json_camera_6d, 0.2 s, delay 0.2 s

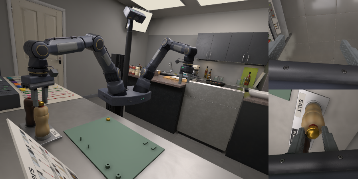R -413 55 582, -12 96 26, -27 21 -94, 32. L 380 -58 1007, -11 96 25, 75 -8 66, 110. Base. Camera 1291, 11 -96 -25
{"right": {"position": [-0.413, 0.055, 0.582], "rotation": [0.954, 0.183, -0.237, -0.274, 0.215, -0.938], "gripper": 0.032}, "left": {"position": [0.380, -0.058, 1.007], "rotation": [-0.652, -0.260, 0.713, 0.750, -0.083, 0.656], "gripper": 0.110}, "base": [0.000, 0.000, 0.000]}

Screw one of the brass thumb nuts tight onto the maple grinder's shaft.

{"right": {"position": [-0.413, 0.055, 0.582], "rotation": [0.796, -0.061, 0.602, 0.594, 0.270, -0.758], "gripper": 0.032}, "left": {"position": [0.380, -0.057, 1.007], "rotation": [-0.652, -0.260, 0.713, 0.750, -0.082, 0.656], "gripper": 0.110}, "base": [0.000, 0.000, 0.000]}
